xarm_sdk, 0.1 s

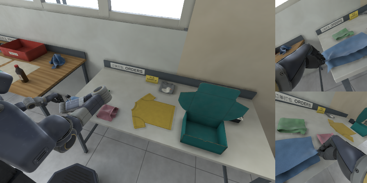R 473 -28 45, 32 10 -94, 69 -70 17, 0, tips 14 42 125, 21 51 126, 4 47 126, -12 47 121, -28 49 110. L 471 246 46, 40 -26 -88, -91 0 -41, 0, tips 15 -42 125, 22 -51 126, 4 -50 125, -12 -47 122, -28 -49 109. Base. Camera -120 -608 923, 72 23 -66, 33 -94 4
right.set_servo_cartesian([472.7, -27.5, 44.6, 170.0, -17.2, 47.7])
right.set_gripper_position(0)
right.move_thumb(14.5, 42.5, 125.0)
right.move_index(20.6, 50.7, 125.7)
right.move_middle(4.3, 47.3, 125.8)
right.move_ring(-12.1, 46.9, 121.2)
right.move_little(-27.8, 49.1, 109.5)
left.set_servo_cartesian([471.1, 245.8, 45.7, -154.9, -14.0, -96.3])
left.set_gripper_position(0)
left.move_thumb(14.8, -42.3, 125.1)
left.move_index(22.3, -51.4, 126.0)
left.move_middle(4.4, -49.9, 125.4)
left.move_ring(-12.3, -47.3, 121.9)
left.move_little(-27.8, -48.9, 109.4)
base.move(0.0, 0.0, 0.0)

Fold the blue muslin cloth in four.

right.set_servo_cartesian([466.5, -27.3, 39.5, 169.9, -17.3, 47.7])
right.move_thumb(15.8, 52.0, 121.6)
right.move_index(20.0, 44.2, 123.6)
right.move_middle(4.6, 44.0, 124.2)
right.move_ring(-12.5, 47.4, 121.5)
right.move_little(-27.8, 49.8, 109.5)
left.set_servo_cartesian([467.2, 246.1, 40.5, -154.6, -13.9, -96.4])
left.set_gripper_position(5)
left.move_thumb(15.9, -54.0, 121.0)
left.move_index(20.8, -43.2, 123.0)
left.move_middle(4.1, -47.8, 124.5)
left.move_ring(-12.6, -48.1, 121.7)
left.move_little(-27.7, -49.1, 109.4)
base.move(0.1, 0.0, 0.0)
